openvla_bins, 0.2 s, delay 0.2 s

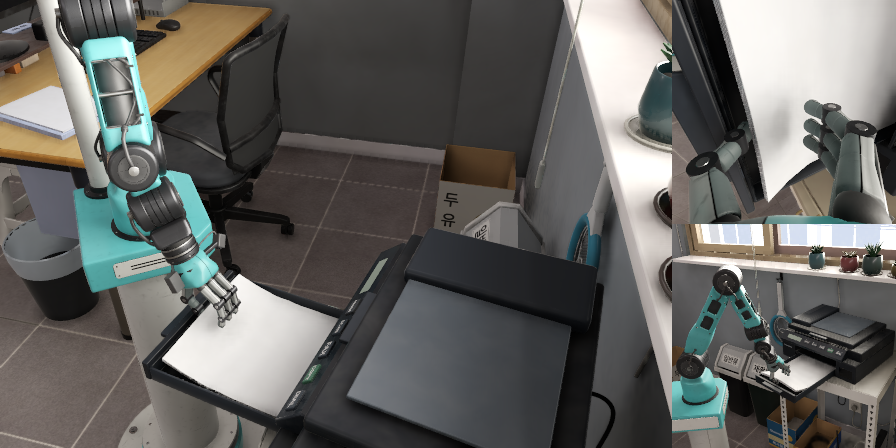R -214 160 1027, 35 85 39, 83 -9 -55, 45, tips 0 -35 121, 19 25 123, 0 25 123, -19 25 123. Camera 795, 0 -81 -59

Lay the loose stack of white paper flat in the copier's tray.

118 123 130 132 123 135 106 128 130 128 128 128 128 128 128 128 128 128 128
